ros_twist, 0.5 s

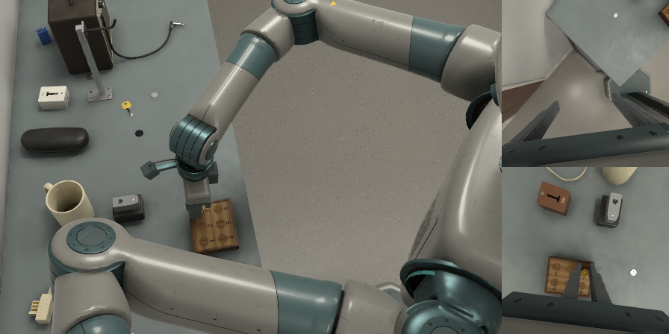R 566 47 861, 9 3 -100, 62 -79 4, 19. L 229 531 1098, 0 0 -100, 0 -100 0, 128. Base. Camera 178 484 1909, 27 -47 -84, -88 -47 -1

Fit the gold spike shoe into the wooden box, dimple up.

right_twist: {linear: {x: 0.001, y: 0.001, z: -0.013}, angular: {x: 0.00, y: 0.00, z: 0.00}}
right_gripper: {position: 0.016}
left_twist: {linear: {x: 0.000, y: 0.000, z: 0.000}, angular: {x: 0.00, y: 0.00, z: 0.00}}
left_gripper: {position: 0.128}
cmd_vel: {linear: {x: 0.000, y: 0.000}, angular: {z: 0.000}}
